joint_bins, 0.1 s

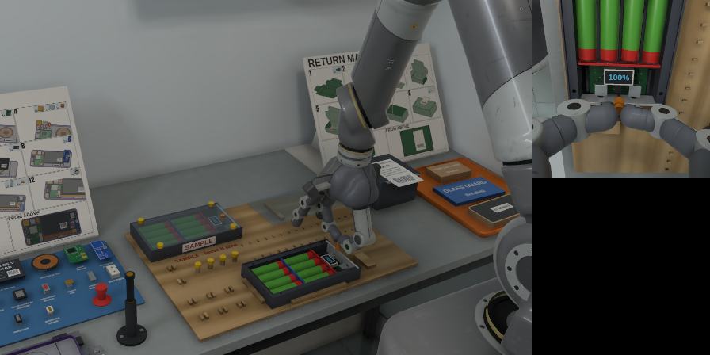R joints -8 30 -18 122 10 34 -34, 513 -59 65, 3 0 -100, 100 4 3, 1, tips 0 -15 158, 30 97 176, 0 10 160, -30 98 175. Torso joints 756. Camera -261 594 720, 75 -47 -47, -49 -87 7

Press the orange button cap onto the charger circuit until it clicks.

128 128 128 129 129 127 128 0 128 128 128 128 127 128 128 128 128 128 127 128 128
